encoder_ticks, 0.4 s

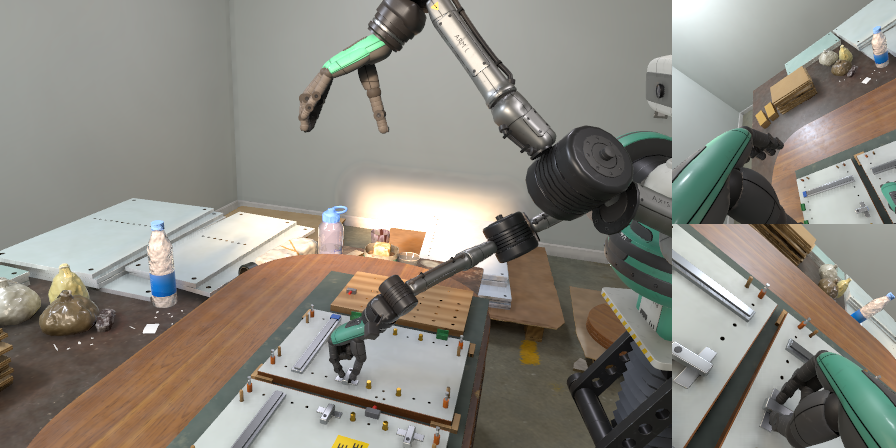R joints 58 -3 -69 48 19 -69 69, 594 35 230, -5 0 -100, 97 -24 -5, 2, tips 16 35 124, 17 58 125, 7 45 63, -11 43 56, -22 42 51. L joints 108 14 -49 51 52 -103 25, 598 142 768, 0 0 -100, -100 0 0, 96, tips 15 12 123, 21 -106 124, 4 -106 125, -13 -107 122, -28 -104 102. Torso joints 409. Base. Camera 484 937 884, 15 -93 -33, -99 -16 2
2707,2010,1258,2591,2267,1262,2835,2,16,35,124,17,58,125,7,45,63,-11,43,56,-22,42,51,3273,2212,1487,2623,2639,880,2331,96,15,12,123,21,-106,124,4,-106,125,-13,-107,122,-28,-104,102,409,0,0,2048

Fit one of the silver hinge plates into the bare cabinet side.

2705,2008,1252,2581,2269,1272,2838,0,18,49,119,18,46,120,7,45,63,-11,43,55,-22,42,51,3273,2212,1487,2622,2639,881,2330,96,15,12,123,21,-106,124,4,-106,125,-13,-107,122,-28,-104,102,409,0,0,2048
